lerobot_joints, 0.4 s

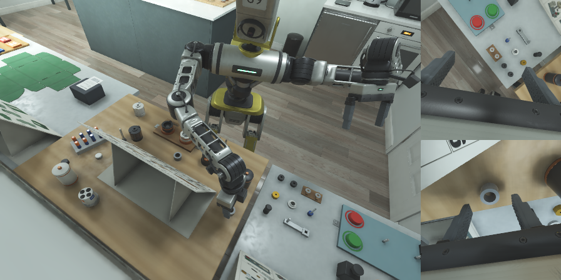R joints 83 1 -84 48 85 -81 -23, 570 24 52, 6 16 -99, -94 34 0, 65. L joints 134 85 -89 127 -85 109 -121, 337 373 303, 45 16 -88, 34 -94 0, 110. Torso joints 380. Base. Camera 863 -46 704, -66 -6 -75, -17 98 7
{"right_j1.pos": 83.4, "right_j2.pos": 0.8, "right_j3.pos": -84.1, "right_j4.pos": 48.1, "right_j5.pos": 85.1, "right_j6.pos": -80.8, "right_j7.pos": -23.3, "right_grip.pos": 59, "left_j1.pos": 134.2, "left_j2.pos": 84.9, "left_j3.pos": -89.3, "left_j4.pos": 126.9, "left_j5.pos": -85.1, "left_j6.pos": 109.5, "left_j7.pos": -120.7, "left_grip.pos": 100, "t1.pos": 379.6, "forward.pos": 0.0, "left.pos": 0.0, "turn_left.pos": 0.0}

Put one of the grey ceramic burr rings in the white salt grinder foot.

{"right_j1.pos": 83.0, "right_j2.pos": 0.9, "right_j3.pos": -84.2, "right_j4.pos": 48.0, "right_j5.pos": 84.9, "right_j6.pos": -80.4, "right_j7.pos": -23.4, "right_grip.pos": 47, "left_j1.pos": 134.2, "left_j2.pos": 84.9, "left_j3.pos": -89.3, "left_j4.pos": 126.9, "left_j5.pos": -85.1, "left_j6.pos": 109.5, "left_j7.pos": -120.7, "left_grip.pos": 100, "t1.pos": 379.6, "forward.pos": 0.0, "left.pos": 0.0, "turn_left.pos": 0.0}
